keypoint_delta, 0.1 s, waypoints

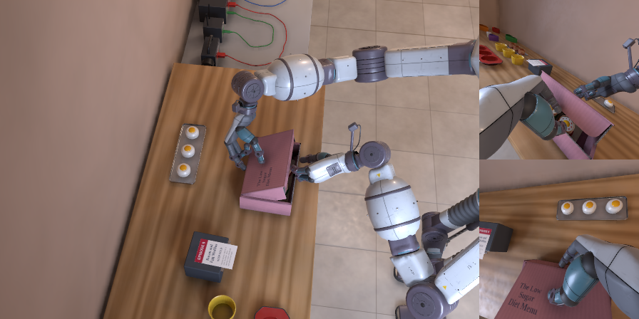R 24 1487 980, 47 59 -66, -70 70 13, 38, tips 22 17 153, 22 98 154, 8 54 92. L 180 1475 961, -54 65 54, 71 0 71, 11, tips 21 -36 153, 23 -80 155, 9 -54 93. Base. Camera 1582, -1 83 55, 100 1 0

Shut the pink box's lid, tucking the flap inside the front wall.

R504499498493511502497501501t499500500i499500500m500500500 L501506500501499503495498497t501500500i499497501m500500500 B500500499
